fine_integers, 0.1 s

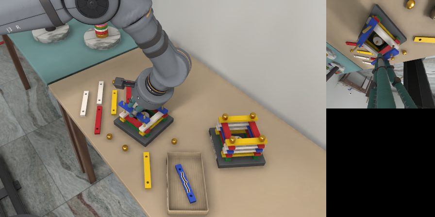R 584 -82 111, -4 50 -87, 8 -86 -50, 22. Camera 256 -592 760, 45 51 -73, 78 -63 4
58425,-8151,11051,-26185,-1179,277,2165

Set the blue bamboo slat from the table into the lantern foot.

58428,-8152,10556,-26192,-1172,261,1431
